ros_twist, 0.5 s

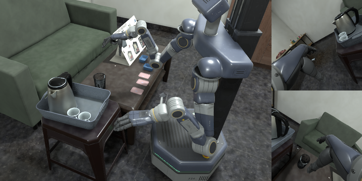R 532 -268 738, 36 10 -93, 90 -28 32, 96, tips 15 -12 123, 24 106 124, 6 106 125, -10 40 68, -22 39 62. L 420 349 700, 41 0 -91, -91 0 -41, 96, tips 15 12 123, 21 -106 124, 4 -106 125, -13 -107 122, -28 -104 102. Base. Camera 425 1016 1477, -3 -77 -64, -100 2 3

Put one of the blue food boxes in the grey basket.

right_twist: {linear: {x: -0.059, y: -0.099, z: -0.030}, angular: {x: -0.05, y: 0.01, z: -0.19}}
right_gripper: {position: 0.073}
right_thumb: {thumb_x: 0.000, thumb_y: 0.033, thumb_z: 0.002}
right_index: {index_x: 0.001, index_y: -0.028, index_z: 0.003}
right_middle: {middle_x: 0.000, middle_y: -0.033, middle_z: 0.000}
right_ring: {ring_x: 0.000, ring_y: 0.000, ring_z: -0.003}
right_little: {little_x: 0.001, little_y: 0.000, little_z: -0.001}
left_twist: {linear: {x: 0.000, y: 0.000, z: 0.000}, angular: {x: 0.00, y: 0.00, z: 0.00}}
left_gripper: {position: 0.096}
left_thumb: {thumb_x: 0.000, thumb_y: 0.000, thumb_z: 0.000}
left_index: {index_x: 0.000, index_y: 0.000, index_z: 0.000}
left_middle: {middle_x: 0.000, middle_y: 0.000, middle_z: 0.000}
left_ring: {ring_x: 0.000, ring_y: 0.000, ring_z: 0.000}
left_little: {little_x: 0.000, little_y: 0.000, little_z: 0.000}
cmd_vel: {linear: {x: 0.000, y: 0.000}, angular: {z: 0.000}}
